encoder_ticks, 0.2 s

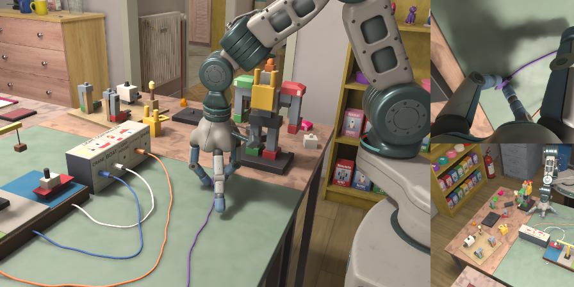R joints 40 -67 21 117 6 41 -19, 516 25 19, 6 -6 -100, 75 67 0, 8, tips 0 -14 158, 124 0 138, 0 14 158, -124 0 139. Torso joints 540. Base. Camera 74 662 460, 52 -75 -41, -81 -58 3
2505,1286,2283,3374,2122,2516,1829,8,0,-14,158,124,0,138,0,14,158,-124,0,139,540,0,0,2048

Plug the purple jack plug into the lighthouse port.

2505,1286,2288,3375,2121,2512,1828,0,0,-13,157,123,0,139,0,12,157,-124,0,138,539,0,0,2048
